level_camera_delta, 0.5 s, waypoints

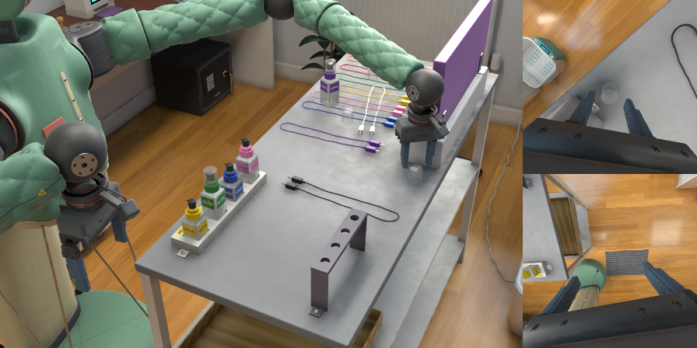R -290 711 783, 0 100 0, -32 0 -95, 110. L 351 938 1358, 0 100 0, -99 0 -14, 51. Base. Camera 998, -3 58 82, 100 4 0

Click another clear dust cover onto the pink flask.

R501500500 L500533500 B500500500
